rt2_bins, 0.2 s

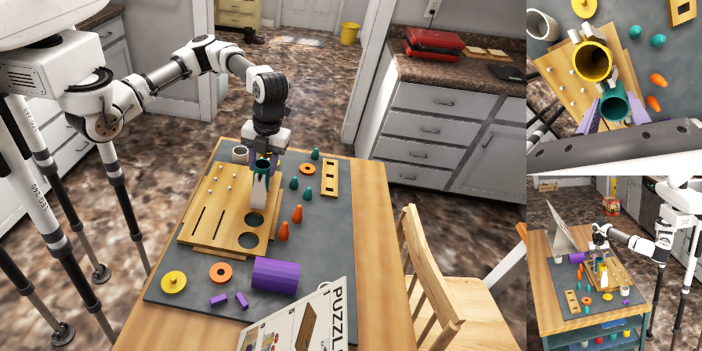R 671 16 143, -1 -1 -100, 99 -16 -1, 45. Base. Camera 748 -619 672, -9 75 -66, 98 17 7

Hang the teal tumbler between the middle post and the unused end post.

0 128 128 129 128 128 128 174 128 128 128
